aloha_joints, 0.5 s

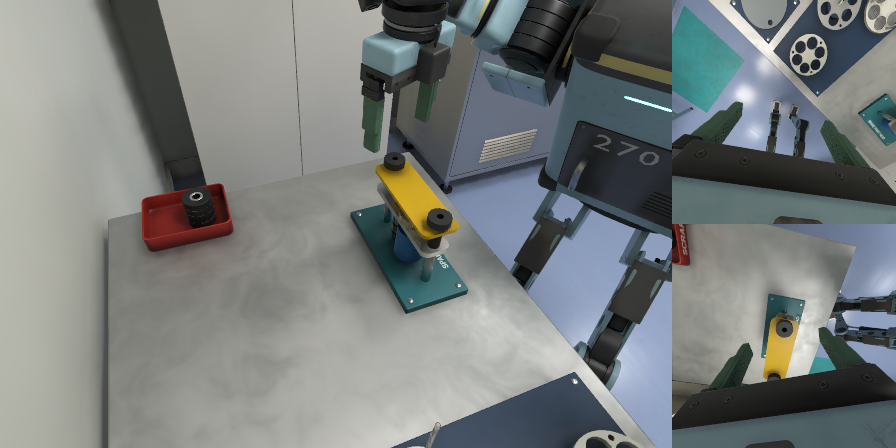R joints 159 62 -102 118 -64 101 153, 407 -296 185, 1 0 -100, -99 12 -1, 93. L joints 152 30 -96 95 -62 98 -115, 482 130 216, 0 0 -100, 0 -100 0, 110. Torso joints 363. Base. Camera 837 -53 491, -55 -44 -71, -63 77 1
[2.645, 0.527, -1.670, 1.656, -1.085, 1.709, -2.002, 1.00, 2.773, 1.078, -1.788, 2.060, -1.119, 1.758, 2.676, 0.85, 0.363, 0.000, 0.000, 0.000]

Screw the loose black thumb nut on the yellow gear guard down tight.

[2.645, 0.527, -1.670, 1.656, -1.085, 1.708, -2.002, 1.00, 2.832, 1.022, -1.723, 1.944, -1.040, 1.868, 2.660, 1.00, 0.363, 0.000, 0.000, 0.000]
